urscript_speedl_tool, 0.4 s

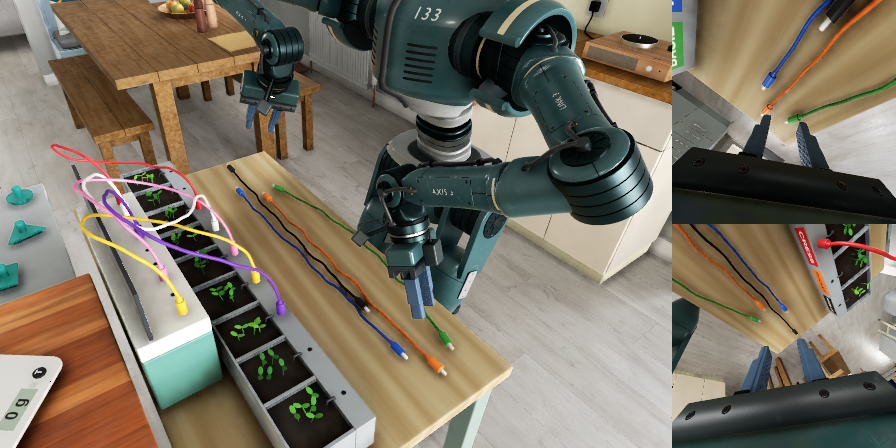R -161 449 936, -32 88 34, -94 -27 -19, 37. L 148 597 552, 22 90 -39, 49 24 83, 37. Base. Camera 673, 0 61 79, 100 0 0

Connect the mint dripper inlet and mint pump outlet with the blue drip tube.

speedl(in_tool([-0.047, -0.105, 0.186, -0.05, -0.47, -0.56]), a=5) # right
rq_move(143) # right
speedl(in_tool([-0.046, -0.001, 0.044, 0.05, -0.48, 0.54]), a=5) # left
rq_move(145) # left
set_base([0.000, 0.000, 0.000])
